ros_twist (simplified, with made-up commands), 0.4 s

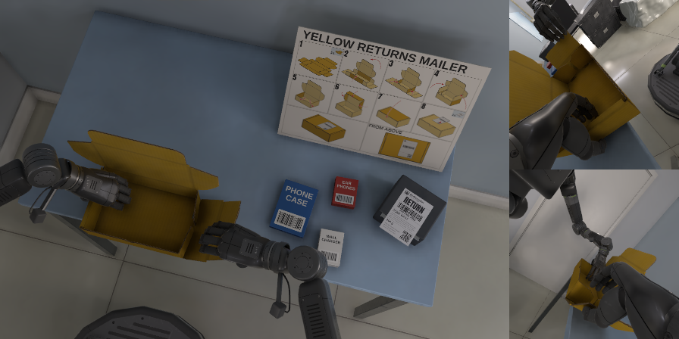R 381 -201 884, 3 55 -83, 6 83 55, 38, tips 15 19 124, 21 72 125, 4 73 125, -13 73 121, -28 76 110. L 452 93 800, 10 8 -99, 1 100 9, 46, tips 15 -16 124, 21 -76 125, 4 -78 125, -12 -78 121, -27 -80 109. Base. Camera 189 -330 2082, 31 7 -95, 24 -97 1

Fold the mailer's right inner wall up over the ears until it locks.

right_twist: {linear: {x: 0.000, y: 0.196, z: 0.079}, angular: {x: -0.17, y: 0.01, z: 0.12}}
right_gripper: {position: 0.035}
right_thumb: {thumb_x: 0.000, thumb_y: 0.003, thumb_z: 0.000}
right_index: {index_x: 0.000, index_y: 0.000, index_z: 0.000}
right_middle: {middle_x: 0.000, middle_y: 0.000, middle_z: 0.000}
right_ring: {ring_x: 0.000, ring_y: 0.000, ring_z: 0.000}
right_little: {little_x: 0.000, little_y: 0.000, little_z: 0.000}
left_twist: {linear: {x: 0.000, y: 0.001, z: 0.000}, angular: {x: 0.00, y: 0.00, z: 0.00}}
left_gripper: {position: 0.054}
left_thumb: {thumb_x: 0.000, thumb_y: 0.000, thumb_z: 0.000}
left_index: {index_x: -0.002, index_y: -0.006, index_z: 0.000}
left_middle: {middle_x: 0.000, middle_y: 0.000, middle_z: 0.000}
left_ring: {ring_x: 0.000, ring_y: 0.000, ring_z: 0.000}
left_little: {little_x: 0.000, little_y: 0.000, little_z: 0.000}
cmd_vel: {linear: {x: 0.000, y: 0.000}, angular: {z: 0.000}}
